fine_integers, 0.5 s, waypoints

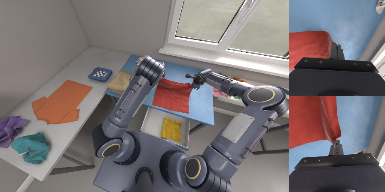R 685 -201 918, 44 0 -90, 90 0 44, 2. L 673 84 920, 44 -7 -90, 90 3 43, 2. Base. Camera 42 21 1555, 53 18 -83, 32 -95 0
68508,-20069,91838,19691,19730,4553,189,67348,8385,92028,19250,19607,3729,194,0,0,0

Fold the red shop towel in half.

63692,-20490,91641,19395,19410,5058,0,61944,8052,91912,18902,19315,4296,548,-54,1,0
